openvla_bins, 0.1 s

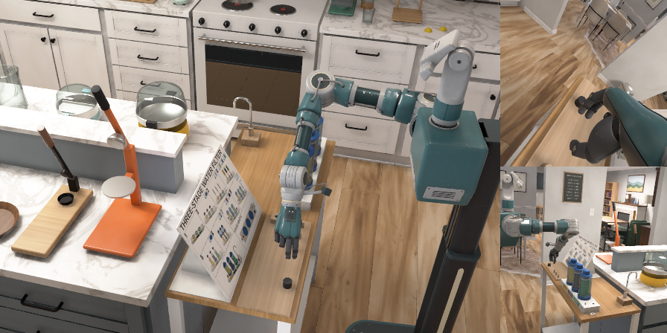R 130 251 1735, 0 80 60, -15 59 -79, 45, tips 15 17 124, 24 77 125, 6 77 125, -10 40 66, -21 39 60. Base. Camera 2185, 2 -80 -60

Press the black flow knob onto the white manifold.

127 135 119 128 139 136 121 128 128 128 128 128 128 128 128 128 128 128 128 128 128 128 128 128 128
